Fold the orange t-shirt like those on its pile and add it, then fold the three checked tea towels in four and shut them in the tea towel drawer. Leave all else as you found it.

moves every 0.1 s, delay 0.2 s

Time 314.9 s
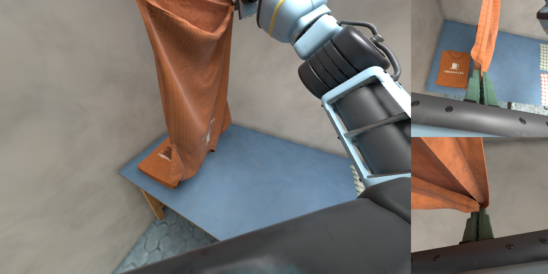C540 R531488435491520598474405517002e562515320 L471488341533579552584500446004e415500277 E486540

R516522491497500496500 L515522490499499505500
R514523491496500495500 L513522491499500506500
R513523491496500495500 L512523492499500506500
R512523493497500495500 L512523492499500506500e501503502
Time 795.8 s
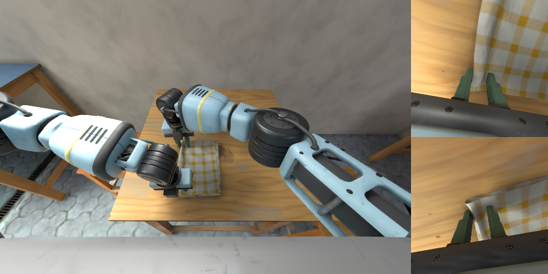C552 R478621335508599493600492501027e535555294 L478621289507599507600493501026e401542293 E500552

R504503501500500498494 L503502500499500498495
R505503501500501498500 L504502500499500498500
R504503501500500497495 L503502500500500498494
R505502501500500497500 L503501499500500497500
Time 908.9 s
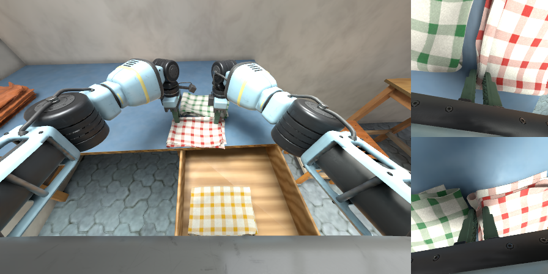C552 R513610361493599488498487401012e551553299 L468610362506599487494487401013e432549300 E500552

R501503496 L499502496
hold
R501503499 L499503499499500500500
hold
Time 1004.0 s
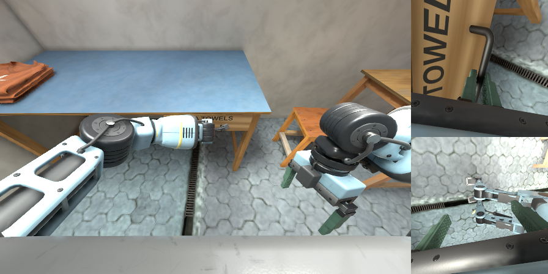C551 R561593269496593463520464409110e633552261 L503640373507574567501567426012e445562298 E500552

hold
hold
hold
L501501500500500500510
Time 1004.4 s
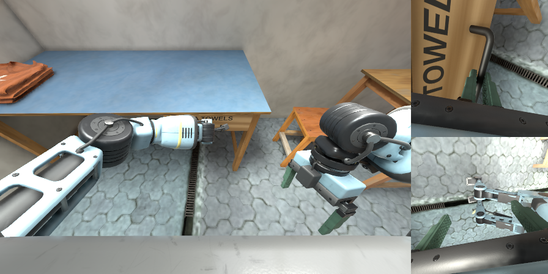C551 R561593269496593463520464409110e633552260 L503640372507574567501567426012e444561298 E500552

L501501499500500500515
L500500498
L500497496500500500503
L499492494
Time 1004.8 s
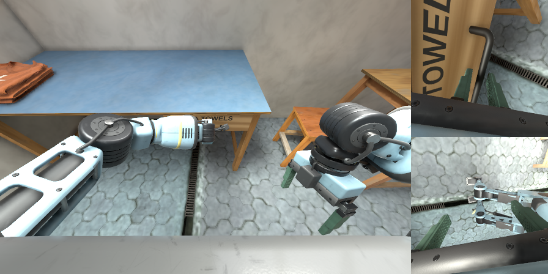C552 R560593269496593463520464409110e633551260 L503640372507574567501567426027e444561297 E500552

L499489490500500500507
L499486488
L498483486500500500512
L497479481499500500500e485480504
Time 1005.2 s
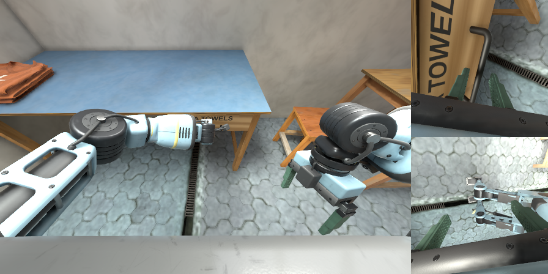C552 R561593269496593463520464409110e633551260 L503636368507574567501567426037e441559298 E500552

L495476475497500500508
L492477471495501501500
L487480470493501501509
L481483470493500500500
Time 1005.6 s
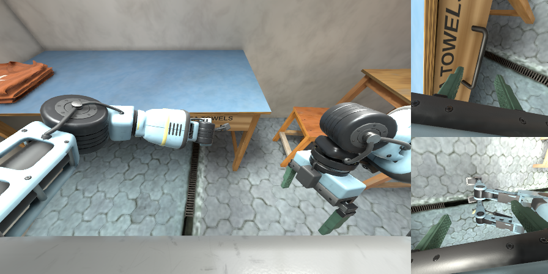C552 R561593269496593463520464409110e633551260 L501627359507576565501565424057e434551300 E500552

L477484469492500500509e470480497
L475485469492500500500e469479495
L473485469492500500509
L472486469492500501500
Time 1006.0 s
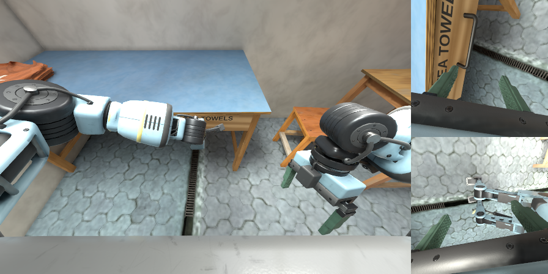C552 R561593269496593463520464409110e633552260 L493619346507582557500557418075e423543299 E500552

L472485470492501501505
L474485471492500500500
L475485471491500500505
L474485471489500500500e473483486
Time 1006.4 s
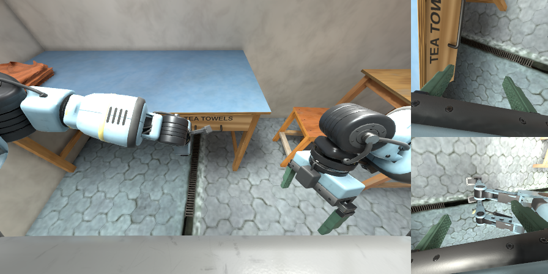C552 R561594269495593463520464409110e633552260 L481613333507588547499548412089e409536296 E500552

L473485471489500500505
L473485472489500501500
L473484472489500501504
L473485473489500500500
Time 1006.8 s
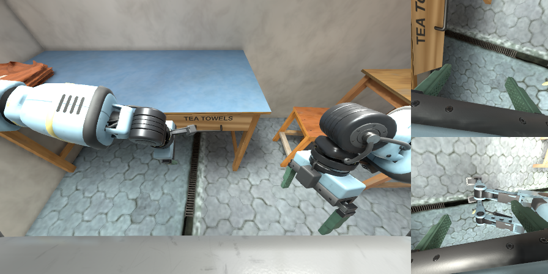C552 R561593269495593463520464409110e633551260 L470606320507594534499534406099e396530290 E500552

L472485473490499500505
L471485473490499500500
L472486474490500500500
L477489480491500500500e481493479
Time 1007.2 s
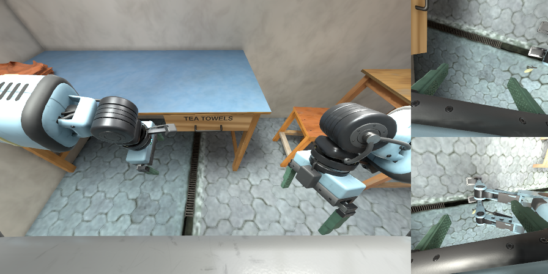C552 R561593269496593463520464409110e633551260 L458599308507598520500520402108e384526281 E500552

L484492486494500501500e488495486
L492496493497500501500e494498493
hold
hold
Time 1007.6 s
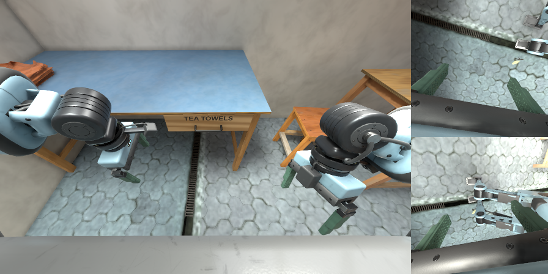C552 R561593269496593463520464409110e633552260 L450594300507599510499510400108e375524272 E500552

hold
E508496
E531485
E564470
E597454
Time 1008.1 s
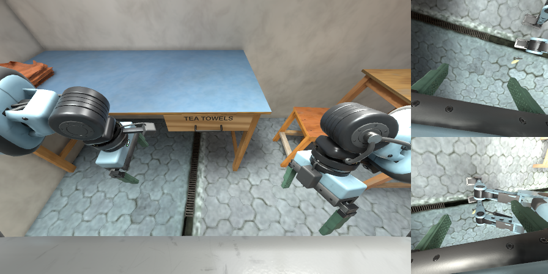C551 R561593269495593463520464409110e633551259 L450594301507599509499509400108e375523272 E500552

E620443
E629439
E622442
E599453
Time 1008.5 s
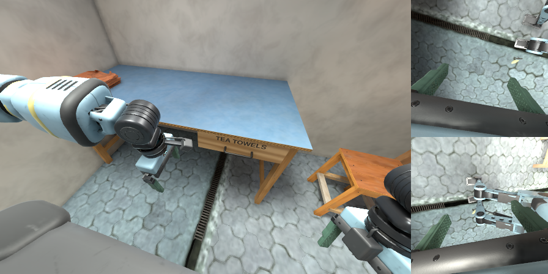C542 R570596244483593466488464407110e635555211 L476597311509599506466509407108e396527309 E520542

E565470
hold
hold
hold
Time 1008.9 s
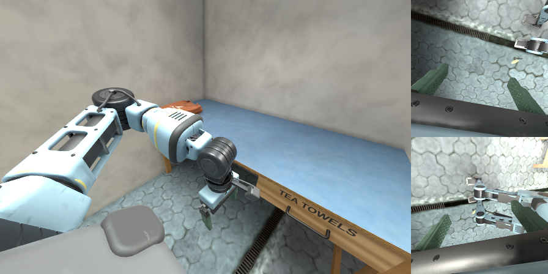C530 R569601210470593477448464422110e613559151 L514602311511599502428509431108e441531344 E546530

hold
hold
hold
hold
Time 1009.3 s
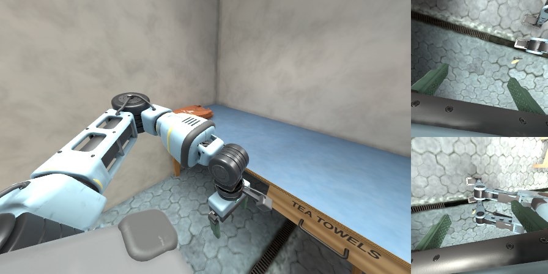C529 R568601206469593479445464425110e609560146 L518603310511599501425509435108e447532347 E549529

hold
hold
hold
hold
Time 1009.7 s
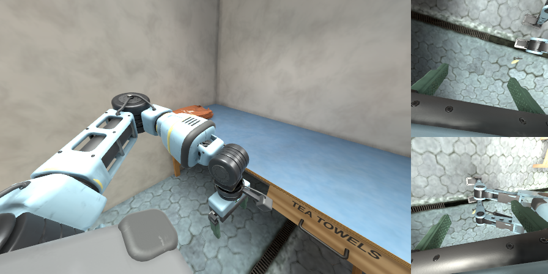C529 R568601206469593479445464425110e609560146 L518603310511599501425509435108e447532347 E549529

hold
hold
hold
hold
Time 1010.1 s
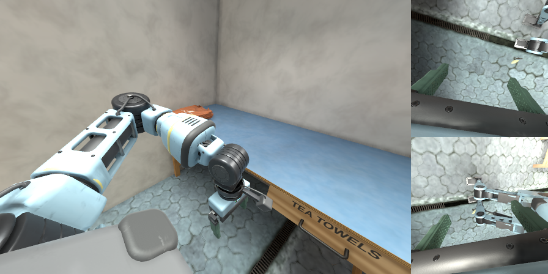C529 R568601206469593479445464425110e609560146 L518603310511599501425509435108e447532347 E549529

done
